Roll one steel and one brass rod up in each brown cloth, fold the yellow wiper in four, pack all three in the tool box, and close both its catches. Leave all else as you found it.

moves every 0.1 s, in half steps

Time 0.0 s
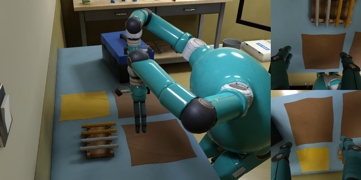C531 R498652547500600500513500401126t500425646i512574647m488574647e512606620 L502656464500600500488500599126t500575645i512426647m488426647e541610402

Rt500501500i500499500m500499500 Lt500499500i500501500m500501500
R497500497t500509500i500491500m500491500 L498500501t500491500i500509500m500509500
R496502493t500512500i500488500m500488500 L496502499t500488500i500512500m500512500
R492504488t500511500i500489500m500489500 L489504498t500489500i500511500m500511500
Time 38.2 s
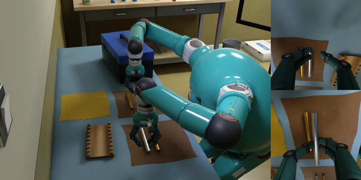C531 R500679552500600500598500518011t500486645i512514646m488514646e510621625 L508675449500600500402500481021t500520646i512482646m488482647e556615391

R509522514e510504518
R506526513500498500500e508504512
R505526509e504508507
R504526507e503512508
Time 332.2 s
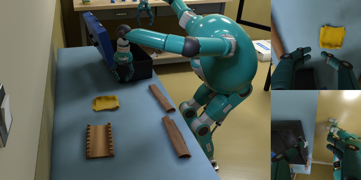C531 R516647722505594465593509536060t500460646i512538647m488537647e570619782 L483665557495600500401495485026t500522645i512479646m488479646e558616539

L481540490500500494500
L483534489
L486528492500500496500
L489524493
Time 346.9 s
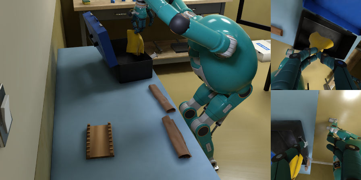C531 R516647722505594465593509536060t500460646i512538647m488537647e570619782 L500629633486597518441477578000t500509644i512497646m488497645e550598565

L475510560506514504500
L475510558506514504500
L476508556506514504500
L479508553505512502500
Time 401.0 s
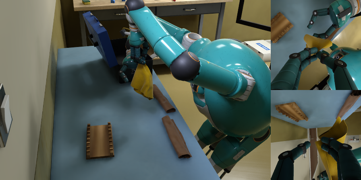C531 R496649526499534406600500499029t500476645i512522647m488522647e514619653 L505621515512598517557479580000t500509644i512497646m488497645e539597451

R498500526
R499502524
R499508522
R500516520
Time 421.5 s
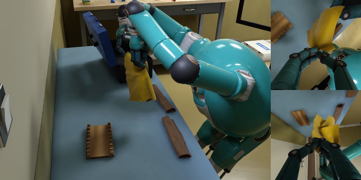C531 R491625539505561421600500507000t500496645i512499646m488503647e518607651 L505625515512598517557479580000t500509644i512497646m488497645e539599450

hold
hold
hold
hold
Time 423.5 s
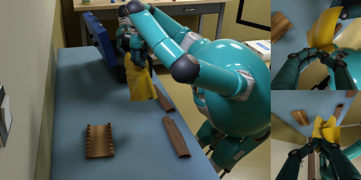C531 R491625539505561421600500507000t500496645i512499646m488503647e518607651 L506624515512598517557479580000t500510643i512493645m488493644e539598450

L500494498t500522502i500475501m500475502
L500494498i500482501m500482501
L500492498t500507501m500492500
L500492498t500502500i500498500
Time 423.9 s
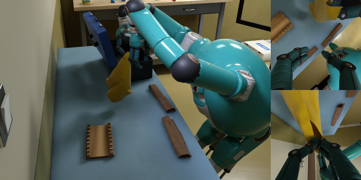C531 R491625539505561421600500506000t500496645i512499646m488503647e518607651 L506623514512598517557479580040t500529646i512472646m488472646e539598450

hold
hold
hold
hold
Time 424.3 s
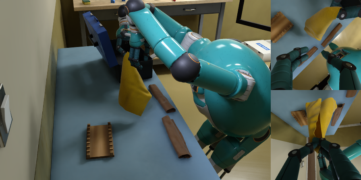C531 R491625539505561421600500506000t500496645i512499646m488503647e518607651 L506622514512598517557479580040t500529645i512472646m488472646e539598450

hold
hold
L500500498500496500500
R500498500 L501498496500494498500
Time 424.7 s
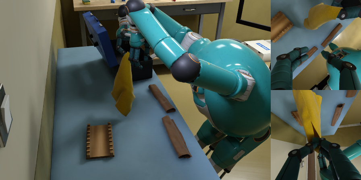C531 R491625539505561421600500506000t500496645i512499646m488503647e518607651 L506622514512598517556479580040t500529645i512472646m488472646e539598450

L501498494498492498500
R500496500 L502498492498488498500
R500496500 L502496490498486498500
R500494500502498500500 L501496488497484497500
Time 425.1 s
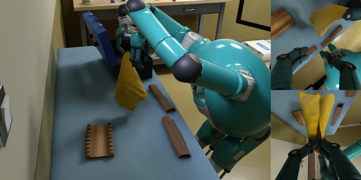C531 R491625539505561421600500507000t500496645i512499646m488503647e518606651 L506622512512598517547479586040t500529645i512472646m488472646e540597449

R500494500 L501496486497480495500
R500494500 L501496484497476495500
R500494500 L502494482495472493500e514488493
R500492500 L502494480495470493500
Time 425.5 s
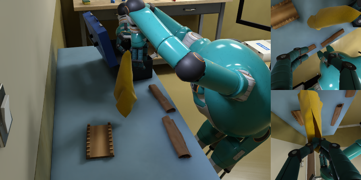C531 R491623539506562422600500507000t500496645i512499646m488503647e518606651 L506621508514598516530480593040t500529645i512472646m488472646e542596447

R500490500502500500500 L503492478495468493500
R500490500502498500500 L503492476493466492500
R500490500 L503492476493466492500
R500490502 L503492478495464493500
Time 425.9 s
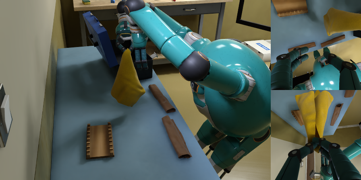C531 R491621540506563422600500508000t500496645i512499646m488503647e518605650 L507619503515598516504483599040t500529645i512472646m488472646e545594445

R500490502 L503496478496464491500
R500490500502498500500 L503500478498466491500
R500490500 L500508480505466489500
R500490500 L498516483511468488500
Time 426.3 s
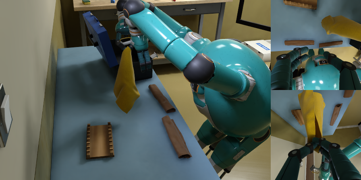C531 R491619540507563423600500509000t500496645i512499646m488503647e517605649 L507620499517596521477483596040t500529645i512472646m488472646e547595442

R500490500 L497522487513468487500
R500490500502498500500 L499522487513468487500e517514471
R500490500 L497522487513468487500
R500490500 L497522487513468487500
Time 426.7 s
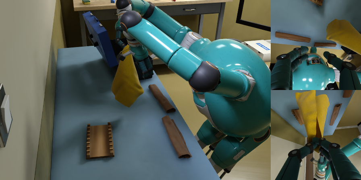C531 R491617540507564424600500510000t500496645i512499646m488503647e517604648 L507624497520592535454478586040t500529645i512472646m488472646e551598436

R500490500 L497522485513468487500
R500490500 L497522485515468487500
R500490500502498500500 L499522487515468487500
R500490500 L499522487513468487500
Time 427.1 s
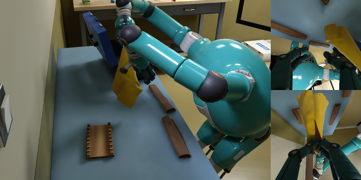C531 R491615540508565424599500511000t500496645i512499646m488503647e517603647 L506629494519585549432475569040t500529645i512472646m488472646e555603429

R500490500 L499522485513468487500
R500490500 L497522485513468487500
R500490500502498500500 L499522487515468487500
R500490500e501490494 L499524487515468487500
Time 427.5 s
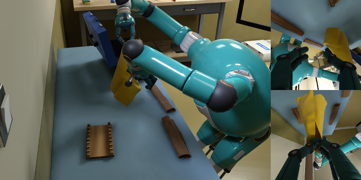C531 R491613540509565425599500512000t500496645i512499646m488503647e516602646 L506634492514578561416477548040t500529645i512472646m488472646e561607423

R500490500e503490497 L499522487513468487500
R500490500 L499522487513468487500
R500492500 L499522487513468487500
R500492500502498500500 L499522485513470487500
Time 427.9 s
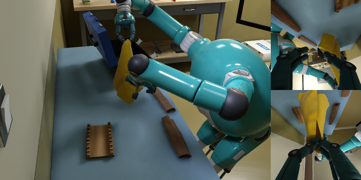C531 R491611540509565425599500512000t500496645i512499646m488503647e517601646 L506638489506572570406482528040t500529645i512472646m488472646e568611417

R500490500 L501520488513472488500
R500490500 L500518490510474490500
R500492500 L500518492510476490500
R500492500 L500516492510476490500
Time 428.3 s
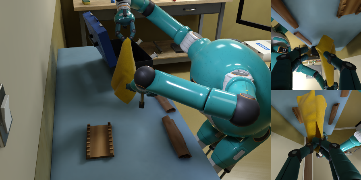C531 R491609540509566426599501513000t500496645i512499646m488503647e516600645 L505642487498565576401488507040t500529645i512472646m488472646e575614414

R500494500 L498516491510478492500
R500494500502498500500 L498514491508480492500
R500494500 L499512494508484493500
R500494500 L499510494508484493500
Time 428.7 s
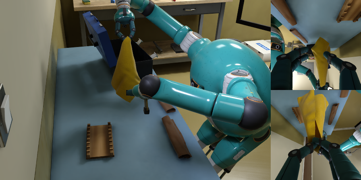C531 R491608540510567426599501513000t500496645i512499646m488503647e516600644 L505645485489560579401495490040t500529645i512472646m488472646e581615412

R500496500 L501508494505486495500
R500496500 L501508494503488495500
L501508496503492497500
R500498500 L500506498503494497500
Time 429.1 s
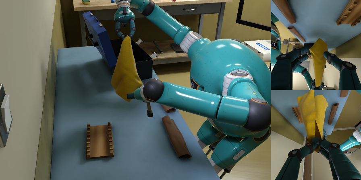C531 R491607540510567426599501513000t500496645i512499646m488503647e516600643 L505646484485558580402499482040t500529645i512472646m488472646e584616411

L498504498503494497500
L498502498502496498500
hold
hold
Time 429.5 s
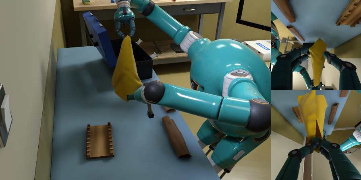C531 R491607540510567426599501513000t500496645i512499646m488503647e516599643 L505647484483557580402500480040t500529645i512472646m488472646e585616411

R500500500
hold
hold
hold
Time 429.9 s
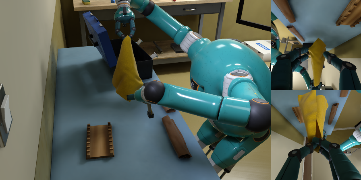C531 R491607540510567426599501513000t500496645i512499646m488503647e516599643 L505647484483557580402500480040t500529645i512472646m488472646e585616411

hold
hold
hold
hold
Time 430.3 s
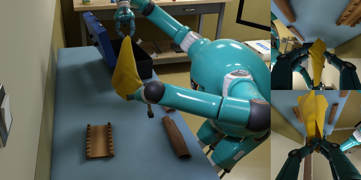C531 R491607540510567426599501513000t500496645i512499646m488503647e516599643 L505647484483557580402500480040t500529645i512472646m488472646e585616411

hold
hold
hold
hold
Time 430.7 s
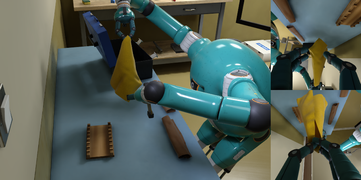C531 R491607540510567426599501513000t500496645i512499646m488503647e516599643 L505647484483557580402500480040t500529645i512472646m488472646e585616411

R498500500503500503500
R498498498507502506500
R497498495510502510500
R493498492513502515500
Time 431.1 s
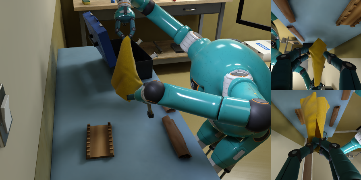C531 R490607539505571430599505513000t500496645i512499646m488503648e516598642 L505647484483557580402500480040t500529645i512472646m488472646e585616411

R492498490516504520500
R492498488519506525500
R492498488523506527500e497478469
R490498488524506530500e492482463
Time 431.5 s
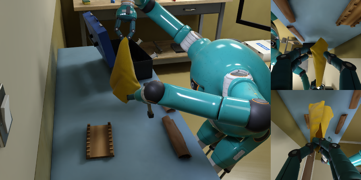C531 R488607537489580441597522511000t500497645i512499646m488503648e515593636 L505647484484557580402500480040t500529645i512472646m488472646e585616411

R488500487524506530500e490484461 L500500500
R490500488525506528500e491484457
R490500488525508526500e489486455 Le502494500
R490502488525512526500e490486451
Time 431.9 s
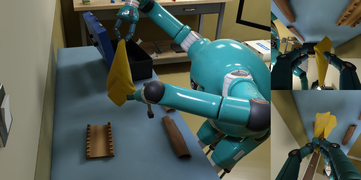C531 R485607535469585458591539512000t500497645i512499646m488503648e513590627 L505647484483557580402500480040t500529645i512472646m488472646e585616411

R490504490525516524500e493486449
R490506490526518522500
R490504490526518522500
R490504490526518522500
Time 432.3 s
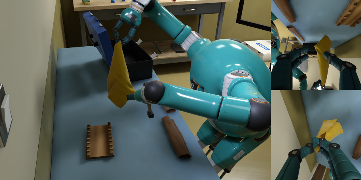C531 R483608534453585477586550509000t500497645i512499646m488503648e513586616 L505647484483557580402500480040t500529645i512472646m488472646e585616411

R490504492524518522500
R490506492522516521500
R492504492520514519500
R493504492517512516500
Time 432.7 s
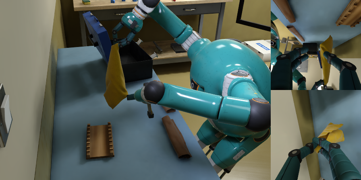C531 R480608532439579497578561509000t500497645i512499646m488503648e514582606 L505647484483557580402500480040t500529645i512472646m488472646e585616411

R495504495513510513500
R495504495510506510500
R497502497509504506500
R498502498505504503500
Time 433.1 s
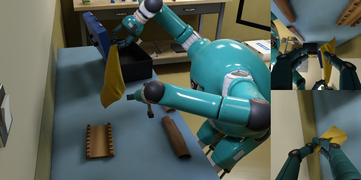C531 R479609531433574507574567510000t500497645i512499646m488503648e515581601 L505647484483557580402500480040t500529645i512472646m488472646e585616411

hold
hold
hold
hold
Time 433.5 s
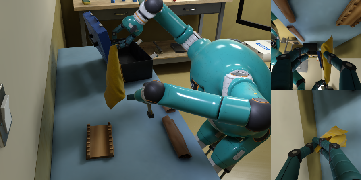C531 R479609531432573508574567510000t500497645i512499646m488503648e516580600 L505647484483557580402500480040t500529645i512472646m488472646e585616411

hold
hold
hold
hold
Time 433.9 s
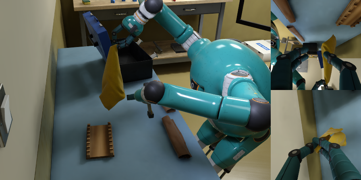C531 R479609531432573508574567510000t500497645i512499646m488503648e516580600 L505647484483557580402500480040t500529645i512472646m488472646e585616411

hold
hold
hold
hold
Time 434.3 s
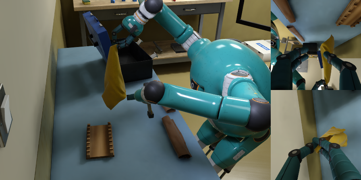C531 R479609531432573508574567510000t500497645i512499646m488503648e516580600 L505647484483557580402500480040t500529645i512472646m488472646e585616411

hold
hold
hold
hold
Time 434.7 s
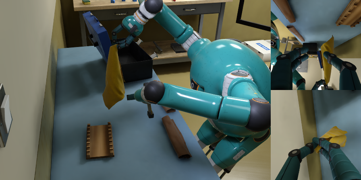C531 R479609531432573508574567510000t500497645i512499646m488503648e516580600 L505647484483557580402500480040t500529645i512472646m488472646e585616411

hold
hold
hold
hold
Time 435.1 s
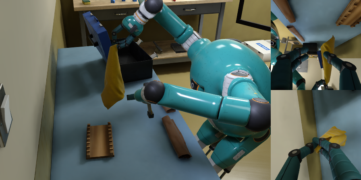C531 R479609531432573508574567510000t500497645i512499646m488503648e516580600 L505647484483557580402500480040t500529645i512472646m488472646e585616411

hold
hold
hold
hold
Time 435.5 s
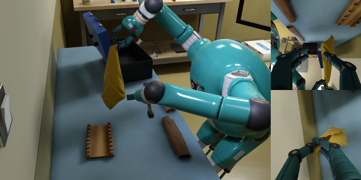C531 R479609531432573508574567510000t500497645i512499646m488503648e516580600 L505647484483557580402500480040t500529645i512472646m488472646e585616411

hold
hold
hold
hold
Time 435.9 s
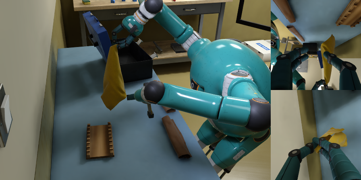C531 R479609531432573508574567510000t500497645i512499646m488503648e516580600 L505647484483557580402500480040t500529645i512472646m488472646e585616411

hold
hold
hold
hold
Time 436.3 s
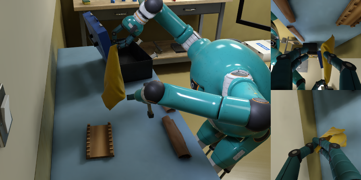C531 R479609531432573508574567510000t500497645i512499646m488503648e516580600 L505647484483557580402500480040t500529645i512472646m488472646e585616411

hold
hold
hold
hold
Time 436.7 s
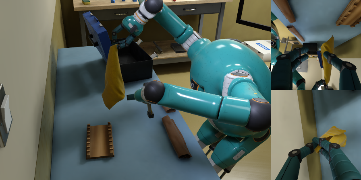C531 R479609531432573508574567510000t500497645i512499646m488503648e516580600 L505647484483557580402500480040t500529645i512472646m488472646e585616411

hold
hold
hold
hold
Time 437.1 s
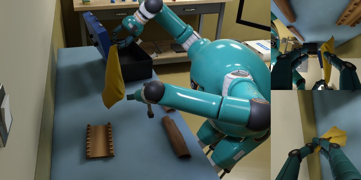C531 R479609531432573508574567510000t500497645i512499646m488503648e516580600 L505647484483557580402500480040t500529645i512472646m488472646e585616411

hold
hold
hold
hold
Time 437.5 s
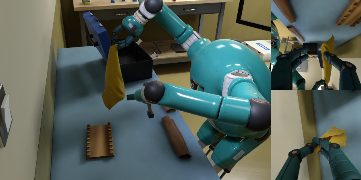C531 R479609531432573508574567510000t500497645i512499646m488503648e516580600 L505647484483557580402500480040t500529645i512472646m488472646e585616411

hold
hold
hold
hold
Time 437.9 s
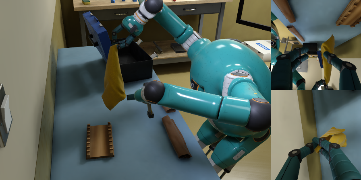C531 R479609531432573508574567510000t500497645i512499646m488503648e516580600 L505647484483557580402500480040t500529645i512472646m488472646e585616411

hold
hold
hold
hold
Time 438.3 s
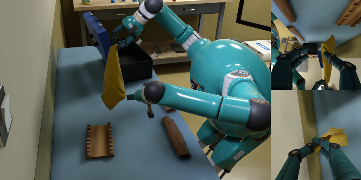C531 R479609531432573508574567510000t500497645i512499646m488503648e516580600 L505647484483557580402500480040t500529645i512472646m488472646e585616411

hold
hold
R500500500500502502500
R500500500498506502500
R500500500494508501500
